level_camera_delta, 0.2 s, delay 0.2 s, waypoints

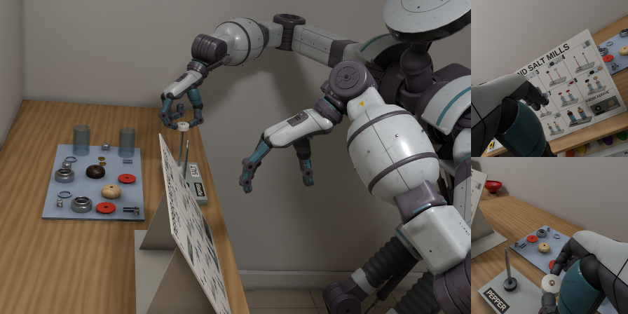R -65 657 1580, 19 93 -32, -87 0 -50, 17, tips 25 31 133, 25 84 136, 9 55 83. L 164 557 1125, 0 100 0, 95 0 31, 119, tips 22 14 152, 30 -130 154, 6 -130 154. Base. Camera 809, 6 42 91, 99 -13 0

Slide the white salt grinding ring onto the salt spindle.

R500525500500500500497t500501500i500497499m500500500 L500500500 B501500500
